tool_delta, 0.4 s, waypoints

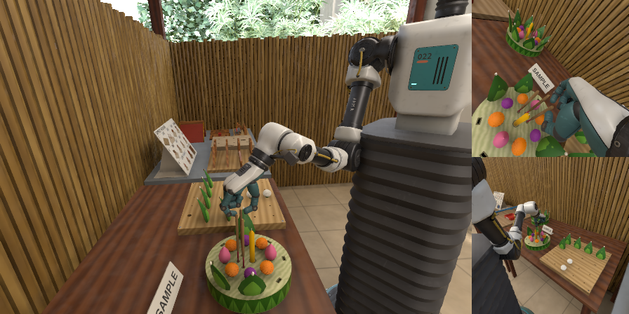R -4 343 515, -5 100 -7, -93 -7 -37, 8, tips 18 30 106, 18 64 107, 6 44 74, -10 40 65, -22 39 59. Base. Camera 493, -1 33 94, 100 4 0

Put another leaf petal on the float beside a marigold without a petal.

R490504470500500500505t499494501i498505500m500499500r500500500l500500500 B500500500
